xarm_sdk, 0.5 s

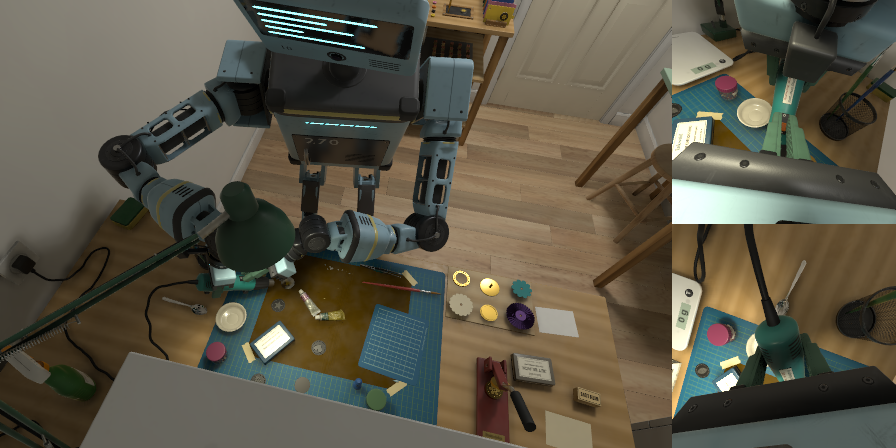R 493 -288 886, 13 -32 -94, -91 -40 1, 45. L 460 -212 884, 34 -80 -50, -92 -40 1, 9. Base. Camera 880 13 1760, -56 -1 -83, -6 100 3
right.set_servo_cartesian([493.4, -288.3, 886.1, 179.3, -20.1, -66.0])
right.set_gripper_position(345)
left.set_servo_cartesian([459.8, -211.7, 884.5, 178.7, -60.0, -65.3])
left.set_gripper_position(66)
base.move(0.0, 0.0, 0.0)

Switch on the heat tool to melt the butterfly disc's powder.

right.set_servo_cartesian([487.7, -282.9, 886.8, 179.3, -20.2, -65.8])
right.set_gripper_position(268)
left.set_servo_cartesian([453.5, -204.1, 884.1, 178.6, -59.8, -65.2])
left.set_gripper_position(0)
